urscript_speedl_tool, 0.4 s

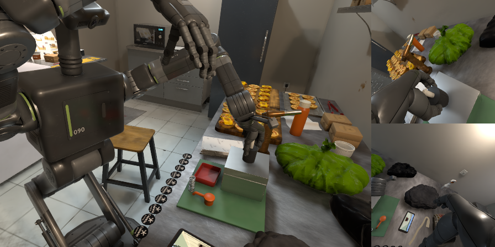R 9 105 465, 0 100 0, 78 0 -62, 96, tips 15 -12 123, 21 106 124, 4 106 125, -13 107 122, -28 104 102. L 265 437 665, 0 100 -1, -73 0 -68, 38, tips 15 -20 124, 24 -72 125, 6 -73 125, -10 -43 56, -22 -42 51. Base. Camera 606, 3 46 89, 100 -7 0

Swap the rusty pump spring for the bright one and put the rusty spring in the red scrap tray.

speedl(in_tool([0.000, 0.000, 0.000, 0.00, 0.00, 0.00]), a=5) # right
rq_move(0) # right
set_thumb([0.000, 0.000, 0.000]) # right
set_index([0.000, 0.000, 0.000]) # right
set_middle([0.000, 0.000, 0.000]) # right
set_ring([0.000, 0.000, 0.000]) # right
set_little([0.000, 0.000, 0.000]) # right
speedl(in_tool([-0.001, 0.002, -0.001, 0.01, -0.02, -1.22]), a=5) # left
rq_move(194) # left
set_thumb([0.000, 0.000, 0.000]) # left
set_index([0.000, 0.000, 0.000]) # left
set_middle([0.000, 0.000, 0.000]) # left
set_ring([0.000, 0.000, 0.000]) # left
set_little([0.000, 0.000, 0.000]) # left
set_base([0.000, 0.000, 0.000])
